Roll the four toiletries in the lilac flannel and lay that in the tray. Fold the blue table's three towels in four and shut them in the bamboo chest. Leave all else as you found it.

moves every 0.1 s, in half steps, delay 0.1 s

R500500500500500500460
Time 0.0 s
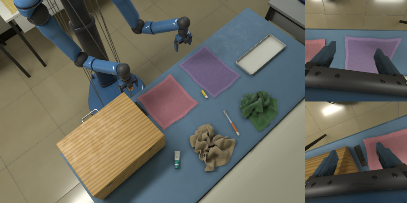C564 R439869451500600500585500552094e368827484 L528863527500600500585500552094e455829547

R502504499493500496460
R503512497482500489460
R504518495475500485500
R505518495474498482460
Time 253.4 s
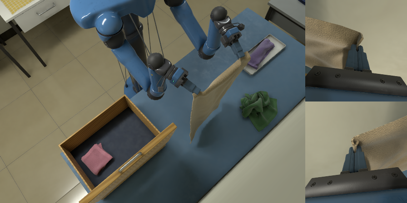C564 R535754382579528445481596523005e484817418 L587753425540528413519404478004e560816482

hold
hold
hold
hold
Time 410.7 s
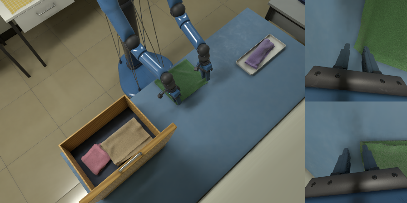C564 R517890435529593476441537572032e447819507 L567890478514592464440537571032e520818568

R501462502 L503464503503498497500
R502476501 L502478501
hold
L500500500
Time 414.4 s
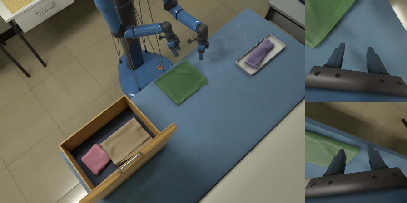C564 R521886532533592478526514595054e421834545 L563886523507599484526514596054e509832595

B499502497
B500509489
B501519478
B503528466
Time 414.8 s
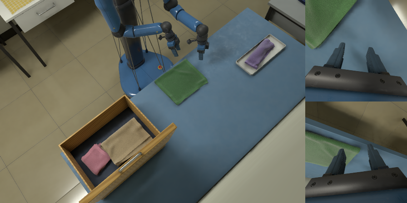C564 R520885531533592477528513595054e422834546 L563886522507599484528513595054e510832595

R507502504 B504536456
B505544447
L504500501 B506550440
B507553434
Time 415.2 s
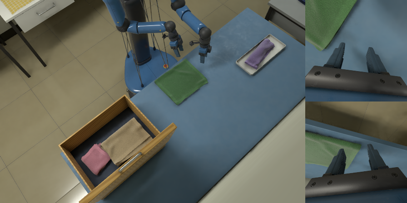C564 R526886530529592473542514590054e428834557 L566886514504599483541514590054e523832595

B507555431
B507556430
B508555431
B507552435
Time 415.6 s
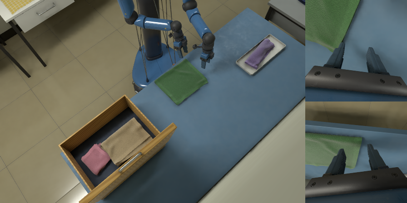C564 R532886526522592467560514579054e442834573 L568886502501598483559514579054e542832590

B506549440
B505543446
B504536454
B503528465
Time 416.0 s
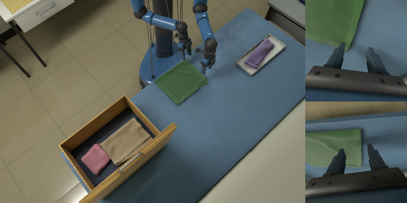C564 R536886521516592464573514567054e457834584 L568886492497598483572514568054e558832582

B502519477
B501509488
hold
hold
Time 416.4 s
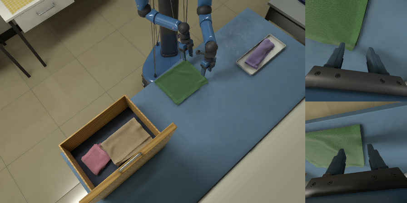C564 R538886519514592463577514563054e464834587 L567886488496599483576514563054e565832578

hold
hold
hold
R502504501500500500496 L502504499500500500496
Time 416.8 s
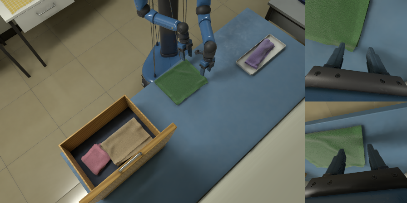C564 R537886520514592463577514563054e463834587 L566886488497599483576514563054e564832578

R500522500501500502500 L495522496
R496540499503500505492 L487542494499500502492
R497546497 L483552495
R499546498501500502500 L485550494
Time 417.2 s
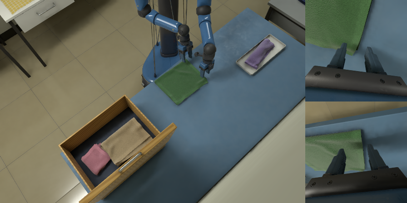C564 R537892520512593464576515563048e464834587 L565892487496598483576514563046e564832577

R500536500 L493538496498502501500
R500524500 L498524499
R499512502 L499510502500500500500
L500504500
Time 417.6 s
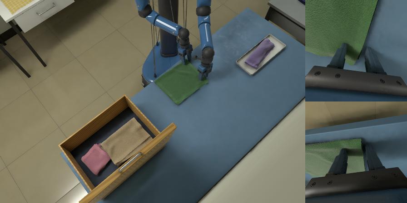C564 R537898519511593464576515563046e465834586 L563899487495598482577515562046e564831576

hold
hold
hold
R500504500501500502496 L500504500499500502495
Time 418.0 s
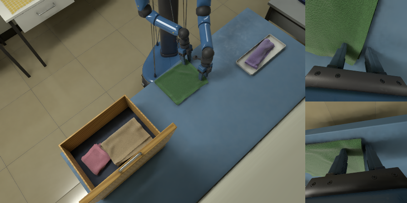C564 R537898519511593464576515563046e465834586 L563899487495598483577515563046e564831576

R498504499499500502491 L498504499499500502491
R496504499499500502500 L496504499497500503500
R495504496497500503488 L497504497497500503486
R495504495496500505500 L495504495496500505500
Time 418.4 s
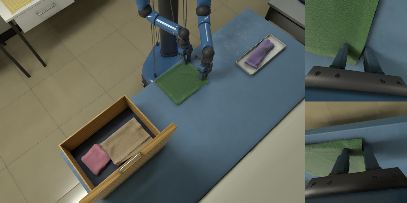C564 R536899519510593464576516563032e465834586 L563899487494598482576516562033e564831576

R495504495496500505493 L493504494496500505492
R493504494 L493504494495500505500
R493504494497500503496 L495504495497500503496
R493504494496500505500 L494504492496500505500
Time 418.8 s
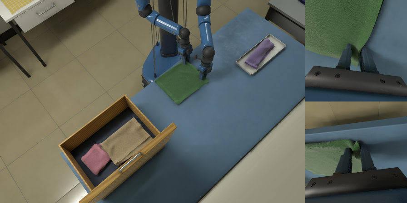C564 R536899519508592462576519563025e466834586 L562899486492598480576520562025e564831577

R495504495496502505495 L494504492496500505494
R494504492496502505500 L496504493495500503500
R493504494497500503494 L495504495495500503495
R493504494497500503500 L495504495496500505500
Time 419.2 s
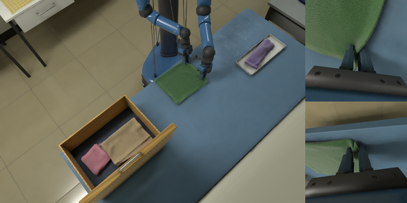C564 R535899518504591459575524561013e466834586 L561899485489597477575524561012e564832577

R495502495496500505493 L495502496496500505494
R495502495496500505494 L495502495497500503494
R495504496499500504495 L497504495497500503500
R494504498499500504500 L497504497
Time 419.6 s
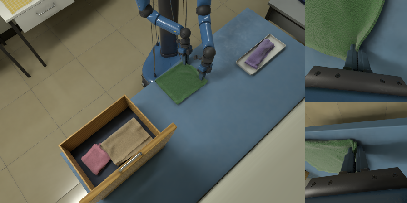C564 R534898517502590457574528561009e467834586 L560899484485596475575528561007e565832578

L497504497498500501500
R496504499
hold
hold
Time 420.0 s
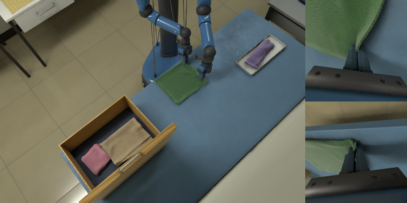C564 R533898517501590456574529561008e467834586 L560899484484595473574529560007e565832578

R498504499
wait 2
R492480492 L492478492
R482456483 L484452483
R475444477500500500500 L475438477
R470440473 L470436475
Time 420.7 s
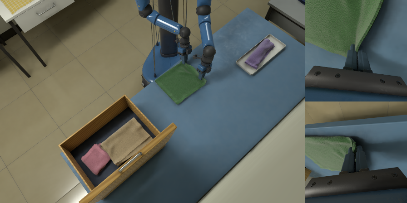C564 R532894515501590457574529561008e466834586 L558894482484595473574529560007e564832577

R466444472498500501500 L466444472499498502500
R465452470497500503500 L465452470497498503500
R465464470496500505500 L464464471495500503500
R463472469496502505500 L463472469495500503500
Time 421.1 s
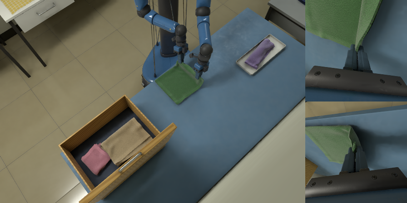C564 R524882509500590456573530561007e463834586 L551882476484595472573530561007e563830572

R461480468 L461480468
R461484468498500501500 L462484467498500501500
R460490466497500503500 L460490466497500503500
R460496466 L460494466
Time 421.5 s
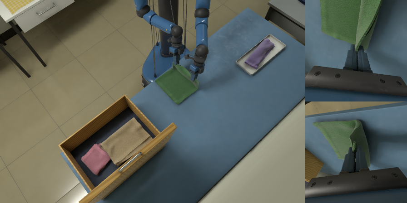C564 R516877502498589454573533560007e462834586 L542877469482594470573533560007e560828566

R460504466499500502500 L460502466498500501500
R459508468 L461508468498500499500
R461514468501500502500 L461514468499500498500
R463518469 L463518469496500499500
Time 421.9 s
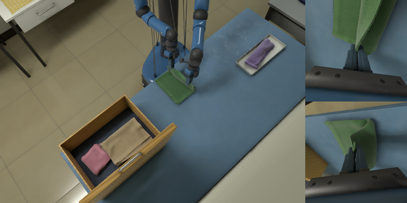C564 R507878494497589454573534560007e461834585 L533878462482593469573534560007e557824559

R465522470 L464522471
R468526473 L468524474498498499500
R470528475 L470526475499498498500
R471526477 L473526476
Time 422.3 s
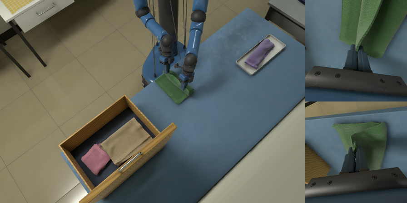C564 R499883488496589454572534560007e461834584 L525883455483593467572534560007e553820552

R481516486 L483516485498500499500
R495504496 L495504496
hold
L501498502
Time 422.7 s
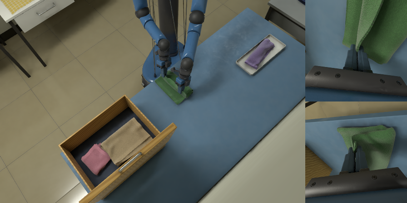C564 R495887484496589454572534560007e461834583 L521887452484593467573534560007e550817548

R500500500 L500500500
R495508496499502502500 L490510491498500501500
R488518490 L481518484497500503500
R486522490499500502500 L478520482497500503500
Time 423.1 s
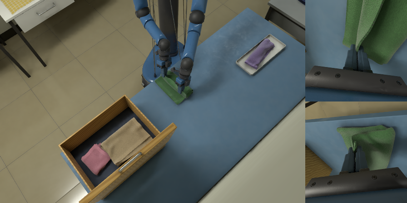C564 R495887484495589454573535559007e461834582 L521887452483593466572535559007e550816547

R488520490 L480518482497500503500
R493512496498500501500 L488510490
R498502499 L496502499
hold
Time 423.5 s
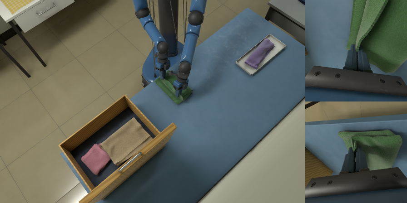C564 R492891482495588453572536559007e461834582 L517891448481592465572537559007e548812542

hold
hold
hold
R498500499 L499500498
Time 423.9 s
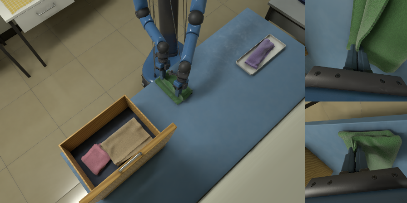C564 R492891482494588453572536559007e461834582 L517891448481592464572537559007e548812542

R499500498 L497500497
hold
L500500500
hold
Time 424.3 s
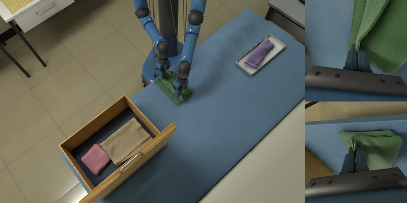C564 R492891482494588453572536559007e461834582 L517891448481592464572537559007e547811542

hold
R498500499500500500525 L500500500500500500525
L498500499
hold
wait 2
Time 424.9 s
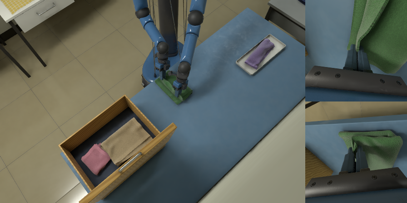C564 R492891482495588453572536559016e461834582 L516891448481592465572537559007e547811541

hold
hold
hold
hold
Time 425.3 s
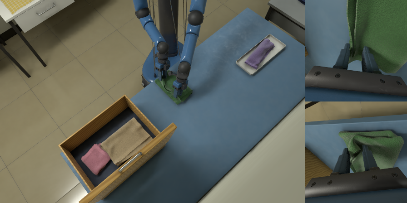C564 R492891482494588453572536559032e461834582 L516891448481592465572537559032e547811541

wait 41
R498498499 L499498498499500502503
R495498496499500502500 L497498495497500503500
R487496488496500505500 L490496491495500503500
R477494479495500505500 L481494486495500503500
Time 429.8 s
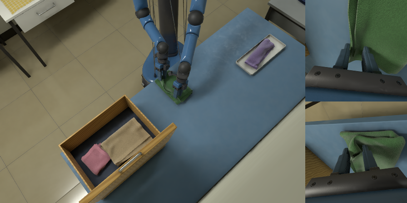C564 R491891481493588453572537559032e461834581 L516891447480591463571539558032e547811541

R470492475495500505500 L476492481495500505500
R468492474496500505500 L476492481495498505500
R474484480497500503503 L481484484
R488468490 L491470493498500501500
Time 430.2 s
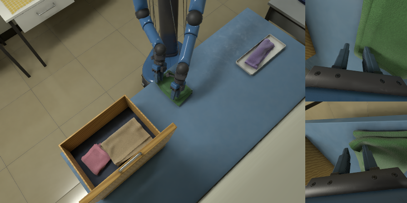C564 R485889476490586450570541558032e461834580 L511889443478589460569544557035e545807538

R497458497499500502500 L498458499
R500454500 L501454502
R500464500 L500464500
L499486502
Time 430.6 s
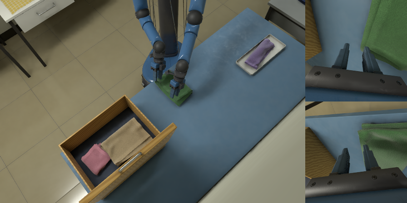C564 R484881475490586449570542558035e461834579 L510881443477588459569544557035e546810541

hold
hold
hold
hold
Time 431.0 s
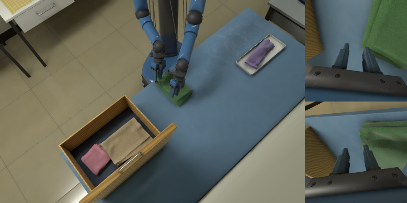C564 R484880475490586450570542558035e461834579 L510880443477588459569544557035e546811542

hold
hold
R525498521503500497508 L526498520505500497508
R551500541506500493515 L551500541510502494516
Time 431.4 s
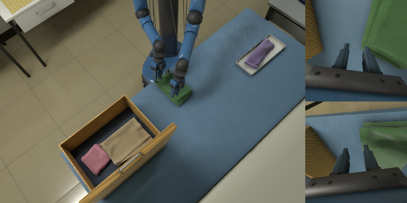C564 R484880476490586450570542558035e461834579 L511880443477589459570544557035e546811542

R561502550506500493500 L561504550510502494500
R561504550504500493520 L561504550510502494521
R558510547506500493500 L559510548510502494500
R556514545508500494509 L554516546508502494513
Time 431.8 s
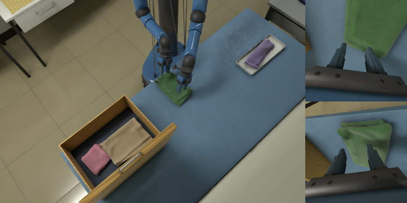C564 R496880485494588453572537559051e461834583 L522880452481592466572537559047e552818550

R554518544508500494500 L552520544508500494500
R549522541508500494500 L549520541508500494500
R530514525 L532514526
R512502510
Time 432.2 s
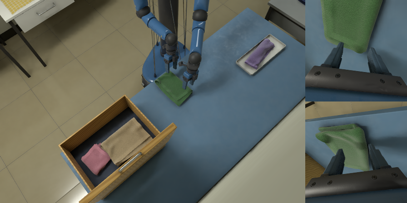C564 R508885495498591458574530561060e462834584 L535885463485595472574530560060e556823558

L500498500
hold
hold
L500500500
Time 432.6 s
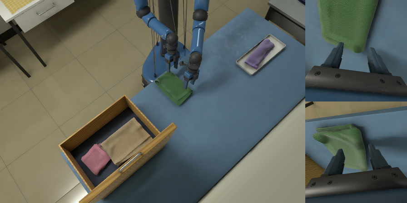C564 R509885495498591458574530561060e462834584 L535885463485595472574530560060e557824558

R499510498 L501512498501500498500
R496530491502502499500 L500532494
R493544488504502499500 L496546491502500499500
R494548486504500499500 L495550488503500497500
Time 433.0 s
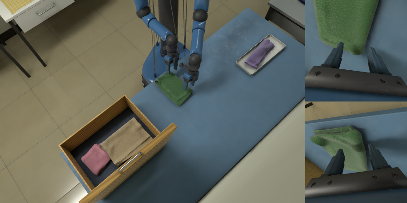C564 R509889494498591459574528561060e463834583 L535890462486595472574529561060e556823557

R494542490 L496544491
R497530495 L499530496
R500518500 L500516500500500500500
hold
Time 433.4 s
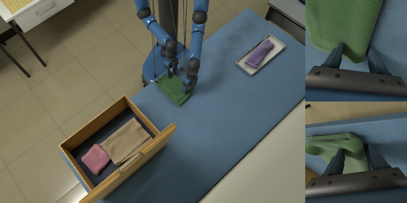C564 R508897492499592461574527561060e464834581 L535898460487596474575527561060e555820552

hold
R499504502502500501496 L499506502499500502495
R498506501499500502491 L498506499499500502490
R496506499497500503500 L496506499497500503500
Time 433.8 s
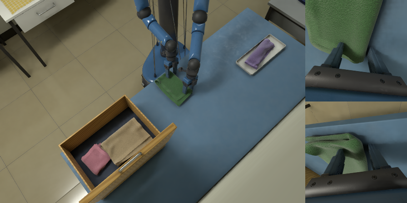C564 R508897492499592461574527561060e464833581 L535898460487595473575527561060e555820552

R494506498496500507485 L495506496494500507485
R493504494495500509500 L493508496493500509500
R494504492494500507493 L494506492493500509490
R492504492494500507500 L494506492493500509500
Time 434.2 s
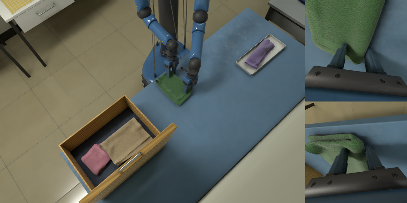C564 R507897492495590458573533560039e464834581 L534898460483594470573532560039e556821553

R493504494494500507495 L494504492494500507497
R494504492493500509500 L494504492494500507500
R494504492493500509494 L494504492493500509493
R494504492494500507500 L494504492493500509500
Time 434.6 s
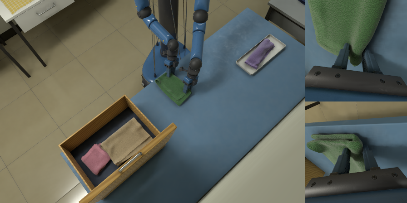C564 R506897491490588454571539559029e464834581 L533898459478592467572538558029e557821554

R493502494494500507495 L495502495494500507496
R493502494494500507500 L493504494492500506500
R495500495494502507493 L495502495494498507493
R495500495494502507500 L493502494494498507500
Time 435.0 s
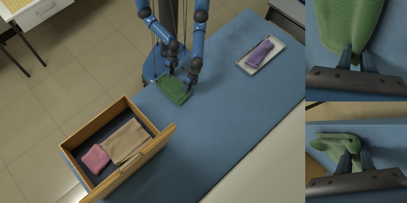C564 R505897490486585450569545557021e465834581 L532898459473589462569545556020e557823556

R495502495496500507490 L495502495494500507490
R495500496496500507490 L497500495494500507490
R495500496495500505492 L499500498495500505492
R497502497496500505492 L497500497496500505492
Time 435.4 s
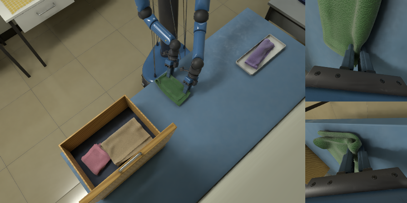C564 R504897489481582447567551555013e465833581 L531898457469586459567551555014e558823557

R496502499497500503493 L497500497497500503493
R496502499498500501493 L499500498498500501493
R496502499500500500493 L499502498500500500493
R498502499
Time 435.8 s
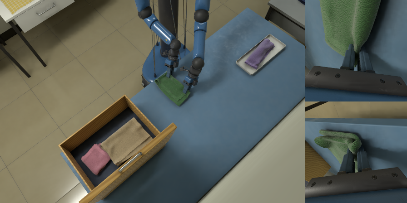C564 R504897489480581445565553554013e465833581 L531898457467584457565553554014e559824558

hold
hold
R497476497 L499472496
R496450493 L496444493
R494436490500498500500 L494434492500498500500
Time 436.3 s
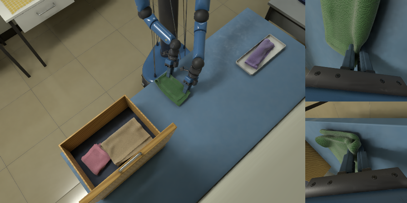C564 R504895489480581445565553554013e465834582 L530896457467584457565553554014e559824558

R492432490499496502500 L495434495500494500500
R489430489499494502500 L497430497500492500500
R487430486500492500500 L500428500500492500500
R488426482498482501500 L505426504499484502500
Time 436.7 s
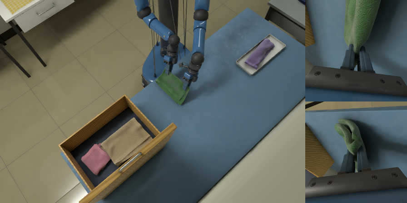C564 R502881487481581445564553556012e464834582 L529881456469584456564553556014e558825561

R491422479495472503500 L510424507499474504500
R491420479495470503500 L514420510496468505500
R491418479495468503500 L517416513496468505500
R494418478495468505500 L519418516497468503500
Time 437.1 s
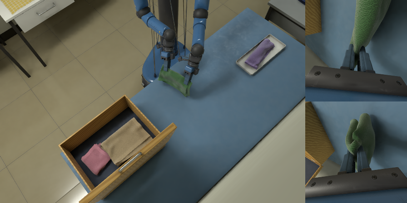C564 R500864482491580441552554565012e462834583 L532864457475583450552555565014e558827565

R496418476496468505500 L519420516497468503500
R499420473497466503500 L517422515497468503500
R502422471495464503500 L516424517497468503500
R504424470493464502500 L516424519495466503500
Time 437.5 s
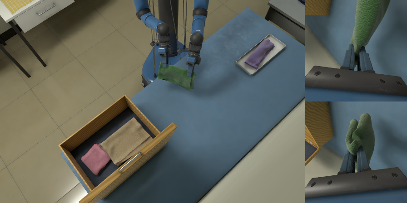C564 R498846477504578438534558575012e463833578 L536846460486581443533558574014e557828567

R504424470494464500500 L516424519495464503500
R506422472494464500500 L513422520495466503500
R506422472493464502500 L513424520495466503500
R506424472493464502500 L513424520495466503500
